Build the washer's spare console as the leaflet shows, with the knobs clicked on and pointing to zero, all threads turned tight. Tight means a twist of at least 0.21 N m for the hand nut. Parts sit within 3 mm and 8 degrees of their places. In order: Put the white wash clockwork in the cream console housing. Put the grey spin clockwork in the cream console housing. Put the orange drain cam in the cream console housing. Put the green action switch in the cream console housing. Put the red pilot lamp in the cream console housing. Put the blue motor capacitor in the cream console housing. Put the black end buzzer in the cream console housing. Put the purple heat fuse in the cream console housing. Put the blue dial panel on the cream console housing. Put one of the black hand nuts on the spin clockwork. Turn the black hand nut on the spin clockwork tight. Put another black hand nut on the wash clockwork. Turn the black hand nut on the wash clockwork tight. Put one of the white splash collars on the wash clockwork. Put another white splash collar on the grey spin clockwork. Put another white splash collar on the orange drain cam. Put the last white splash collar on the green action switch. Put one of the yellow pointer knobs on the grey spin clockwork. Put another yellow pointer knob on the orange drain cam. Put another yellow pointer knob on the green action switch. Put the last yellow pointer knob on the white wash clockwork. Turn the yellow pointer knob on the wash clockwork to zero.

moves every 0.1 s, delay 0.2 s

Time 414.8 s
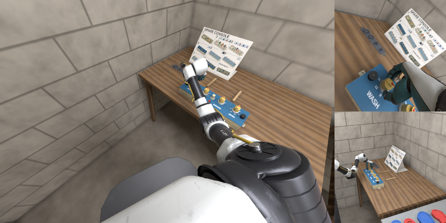C554 R552633411500600501541499591034t515522624i524571626m506571625r490540566l479539559e551609312 E475552

Rt500503499i499497499m500498499
Rt501514496i499493497m500494497r500500498l500501498
Rt502525492i498488496m500490495r500500497l501500497
Rt503528491i498486496m499488495r500500497l501500497
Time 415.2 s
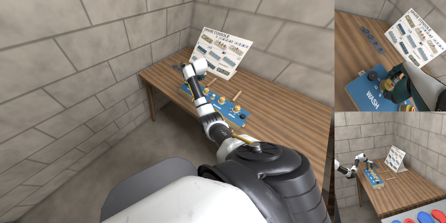C554 R552633411500600500540499592028t515524625i524567626m506567626r490540566l479539559e550609312 E475552

Ri498486496m499487495r500500497l501501497
Ri498485496r500500497l501500498
Rr500500497l500500498
Rr500500497l500500498
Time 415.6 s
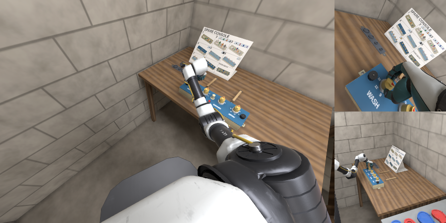C554 R552633411500600500540500592025t515526624i524566625m506567625r490540562l479539556e550609312 E475552

hold
Rr500501498l500501498
hold
hold
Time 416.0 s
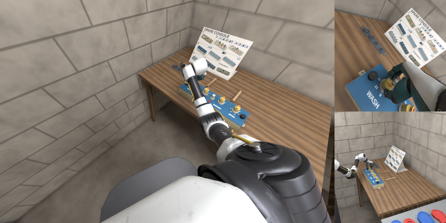C554 R552633411500600500540500592025t515526624i525566626m506567624r490541558l479540552e550609312 E475552

Rm500488496r499501499l500501499
hold
R500499499
Ri497485495r500501499
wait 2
